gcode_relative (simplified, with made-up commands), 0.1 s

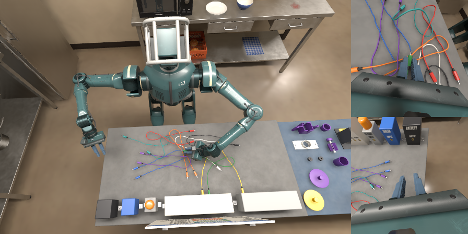R 412 -412 175, 61 19 -77, 29 -96 0, 23. L 388 77 39, -22 -69 -69, -95 31 0, 11. Base. Camera 704 16 1159, -45 0 -89, 5 100 -2

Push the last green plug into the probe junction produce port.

T2 G91 G1 X7.7 Y24.3 Z9.8 A0.4 B-0.2 C5.7 S5.0
